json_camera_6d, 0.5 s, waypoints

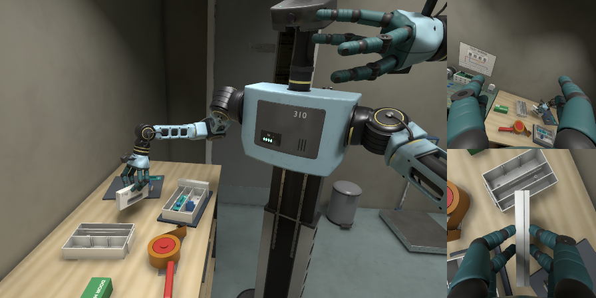R -354 150 991, -22 97 5, -89 -22 39, 14, tips 18 -14 130, 19 17 130, -19 17 131, -19 -14 131. L 159 -155 367, -100 0 9, 6 -70 71, 112, tips 19 66 131, 19 -66 131, -19 -66 131, -19 66 131. Base. Camera 679, 4 -93 -37
{"right": {"position": [-0.354, 0.150, 0.991], "rotation": [-0.392, -0.045, -0.919, -0.892, -0.223, 0.392], "gripper": 0.014, "thumb": [0.018, -0.014, 0.130], "index": [0.019, 0.017, 0.130], "middle": [-0.019, 0.017, 0.131], "ring": [-0.019, -0.014, 0.131]}, "left": {"position": [0.159, -0.155, 0.367], "rotation": [-0.060, -0.715, -0.697, 0.061, -0.699, 0.712], "gripper": 0.112, "thumb": [0.019, 0.066, 0.131], "index": [0.019, -0.066, 0.131], "middle": [-0.019, -0.066, 0.131], "ring": [-0.019, 0.066, 0.131]}, "base": [0.000, 0.000, 0.000]}

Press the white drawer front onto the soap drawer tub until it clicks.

{"right": {"position": [-0.315, 0.225, 0.876], "rotation": [0.062, -0.058, -0.996, -0.997, -0.051, -0.059], "gripper": 0.000, "thumb": [0.018, 0.012, 0.115], "index": [0.019, -0.023, 0.103], "middle": [-0.019, -0.025, 0.101], "ring": [-0.019, 0.026, 0.101]}, "left": {"position": [0.158, -0.154, 0.366], "rotation": [-0.060, -0.715, -0.697, 0.062, -0.699, 0.712], "gripper": 0.112, "thumb": [0.019, 0.066, 0.131], "index": [0.019, -0.066, 0.131], "middle": [-0.019, -0.066, 0.131], "ring": [-0.019, 0.066, 0.131]}, "base": [0.000, 0.000, 0.000]}
